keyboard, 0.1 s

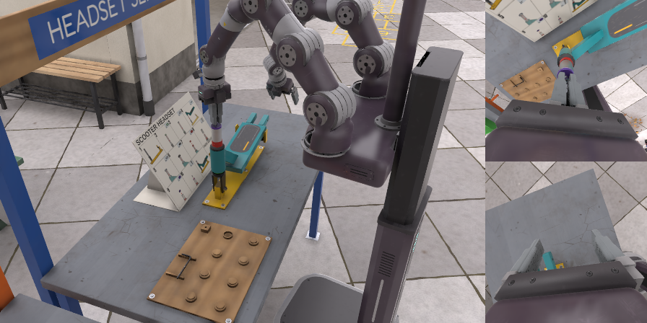R 167 797 1672, 26 84 47, 87 0 -49, 94. L -96 685 1281, 0 100 0, 86 0 51, 8. Base. Camera 1008, -1 55 83, 100 1 0

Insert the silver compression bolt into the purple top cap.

L> a1 f2 x8
